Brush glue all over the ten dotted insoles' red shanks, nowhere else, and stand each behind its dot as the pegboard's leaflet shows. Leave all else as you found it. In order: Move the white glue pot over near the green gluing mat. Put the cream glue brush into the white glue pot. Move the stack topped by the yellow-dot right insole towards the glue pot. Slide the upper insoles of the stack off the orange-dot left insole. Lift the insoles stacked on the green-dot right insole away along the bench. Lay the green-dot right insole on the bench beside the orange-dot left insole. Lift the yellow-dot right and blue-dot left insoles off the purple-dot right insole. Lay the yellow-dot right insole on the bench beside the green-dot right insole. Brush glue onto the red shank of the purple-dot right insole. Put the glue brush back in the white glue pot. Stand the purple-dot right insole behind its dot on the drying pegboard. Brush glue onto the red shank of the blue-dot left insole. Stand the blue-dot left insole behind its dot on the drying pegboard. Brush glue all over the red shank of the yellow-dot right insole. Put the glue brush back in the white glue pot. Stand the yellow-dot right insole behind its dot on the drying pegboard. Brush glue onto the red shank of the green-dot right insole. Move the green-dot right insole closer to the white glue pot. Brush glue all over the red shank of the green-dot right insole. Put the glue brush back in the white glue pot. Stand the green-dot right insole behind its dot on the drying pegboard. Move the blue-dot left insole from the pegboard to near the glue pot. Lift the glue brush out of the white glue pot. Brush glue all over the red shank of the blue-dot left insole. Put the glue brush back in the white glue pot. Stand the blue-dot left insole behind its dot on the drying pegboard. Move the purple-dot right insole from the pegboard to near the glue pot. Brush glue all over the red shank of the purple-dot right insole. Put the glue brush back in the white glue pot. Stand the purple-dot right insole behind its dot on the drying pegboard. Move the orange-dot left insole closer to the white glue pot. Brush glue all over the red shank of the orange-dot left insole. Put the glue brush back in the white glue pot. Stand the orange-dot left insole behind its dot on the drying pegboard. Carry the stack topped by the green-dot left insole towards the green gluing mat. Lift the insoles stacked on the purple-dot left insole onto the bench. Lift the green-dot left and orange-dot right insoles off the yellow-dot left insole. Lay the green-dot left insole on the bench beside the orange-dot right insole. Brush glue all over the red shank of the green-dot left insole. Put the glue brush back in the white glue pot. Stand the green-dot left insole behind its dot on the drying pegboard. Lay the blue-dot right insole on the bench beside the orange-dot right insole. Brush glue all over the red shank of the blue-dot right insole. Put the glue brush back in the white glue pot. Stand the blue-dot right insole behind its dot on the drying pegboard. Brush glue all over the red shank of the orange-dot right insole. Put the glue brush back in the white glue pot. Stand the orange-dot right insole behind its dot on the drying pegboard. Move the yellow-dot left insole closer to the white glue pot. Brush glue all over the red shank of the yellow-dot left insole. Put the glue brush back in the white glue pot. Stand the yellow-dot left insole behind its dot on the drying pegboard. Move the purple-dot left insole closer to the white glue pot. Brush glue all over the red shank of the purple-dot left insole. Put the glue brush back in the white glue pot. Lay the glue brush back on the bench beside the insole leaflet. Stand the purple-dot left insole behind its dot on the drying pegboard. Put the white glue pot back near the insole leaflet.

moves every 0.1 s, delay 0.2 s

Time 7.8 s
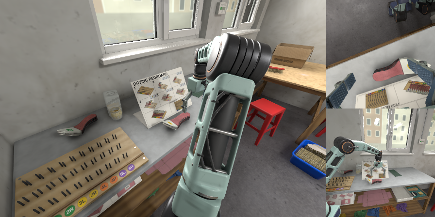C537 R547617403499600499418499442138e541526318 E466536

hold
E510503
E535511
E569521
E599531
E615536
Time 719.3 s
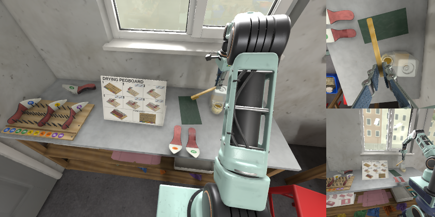C549 R583627402508600500494501600013e552534321 E506549

B499472500
B499469500
B498468500
B498467500
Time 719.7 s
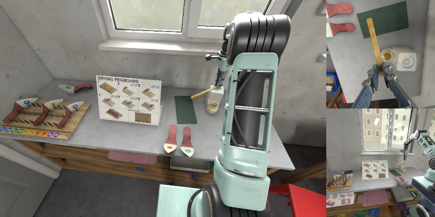C549 R583627402508600500494501600013e554534321 E506549

B499467500
B499470500
B499474501
B499479501
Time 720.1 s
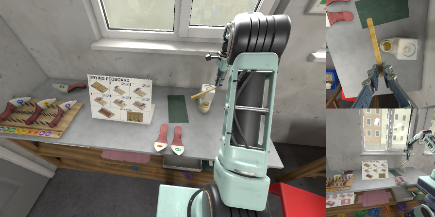C549 R583627402508600500494500600013e552534321 E506549

B499484500
B499491500
hold
hold
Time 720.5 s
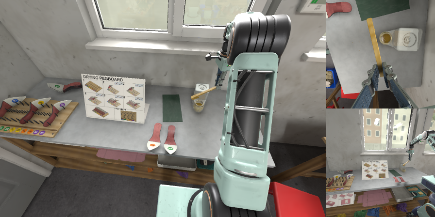C549 R583628402508600500494501600013e552534321 E506549

hold
hold
hold
hold
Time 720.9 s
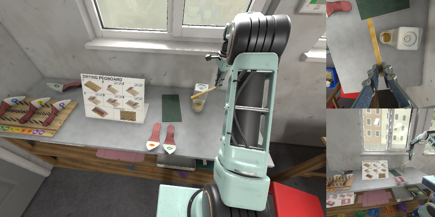C549 R583627402508600500494501600013e552534321 E506549

R499500503500500495500
R497500506500500490500
R495500508500501486500
R495499510501501483500
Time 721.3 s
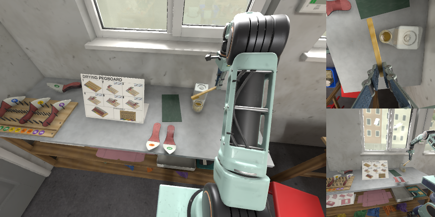C549 R582628402510599500494501600013e551534321 E506549

R495499511501500482500
R495500511500500482500
R495500510500501482500
R495499510501501482500
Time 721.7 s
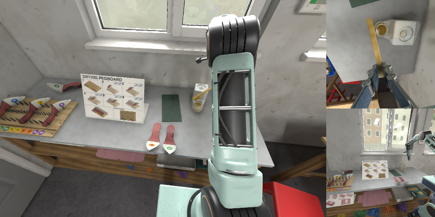C549 R581627406534594501495501600013e539536323 E506549

R495498511501500481500
R495500511501500482500
R494506509501500485500
R494512506501500489500
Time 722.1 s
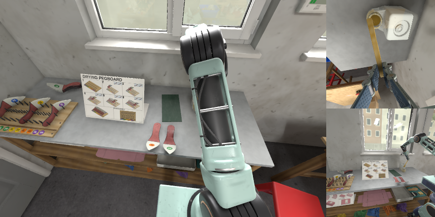C549 R579627411558582501496501600013e526543327 E506549

R496519503
R497523502500500500500
R500524500500500503500
R501523500500500505500
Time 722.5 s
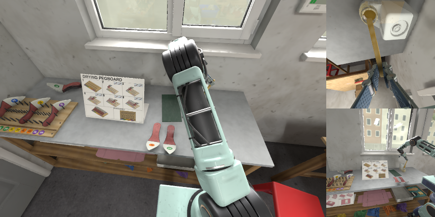C549 R576632413571571502496500600013e518552330 E506549

R502522500500500507500
R504520500500500507500
R505517500500500507500
R506514500500499508500
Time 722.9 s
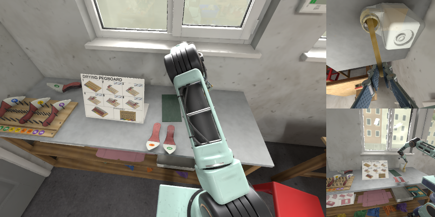C549 R576642414566575502497500600013e520555332 E506549

R508511500500500508500
R509509500500500508500
R509509500500500508500
R509508500500500508500
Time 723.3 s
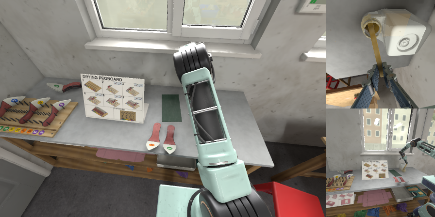C549 R579649414557582502497500600013e526555333 E506549

R508507500500500507500
R506506501500500505500
R503503501500500503500
R501501500500500501519
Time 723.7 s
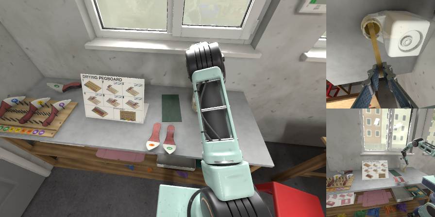C549 R583653414547588501497500600013e534554334 E506549

hold
hold
hold
hold
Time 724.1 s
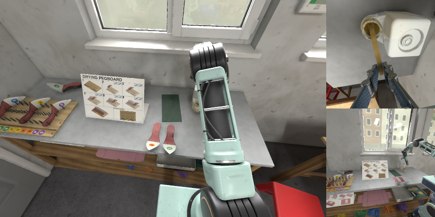C549 R584653414545589501497500600016e536554335 E506549

hold
hold
hold
hold
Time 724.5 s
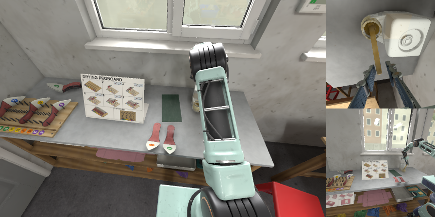C549 R584653414545589501497500600032e536554335 E506549

hold
R500499500
R497494500
R494488500500500501514
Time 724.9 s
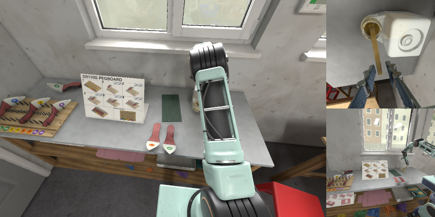C549 R584653414545589501497500600032e536554335 E506549

R495483499500500506500
R499482499499499513500
R508489499499499521500
R515497500499500527500
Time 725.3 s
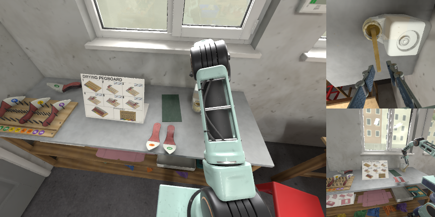C549 R582649414542591501496500600042e537551333 E506549

R518501500499500529500
R517501500500500528500
R512499499501500521500
R508500499500499513500
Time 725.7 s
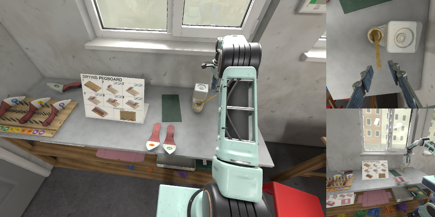C549 R586646414507600499496501600046e558553333 E506549

R503500500500499507500
hold
hold
hold
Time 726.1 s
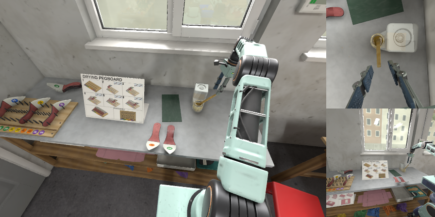C549 R590646414485599499495500600046e571561333 E506549

hold
hold
hold
R499500501
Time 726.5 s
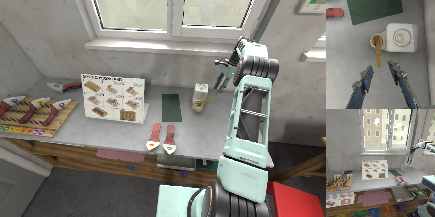C549 R590645414484599499495500600046e571561333 E506549

hold
hold
hold
hold
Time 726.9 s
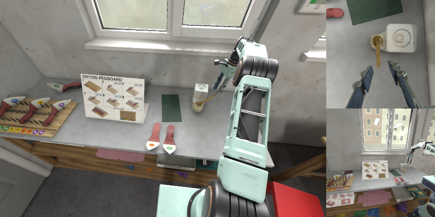C549 R590645414484599499495500600046e571561333 E506549

hold
hold
hold
R499503498500504500490
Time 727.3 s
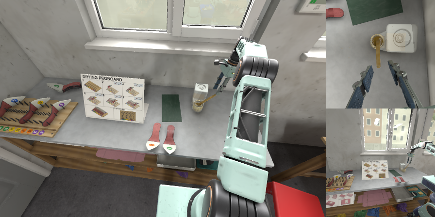C549 R590645414484599499495500600046e571561333 E506549

R497506496499508500500
R496511497500507500500
R496516498500505500500
R497518499
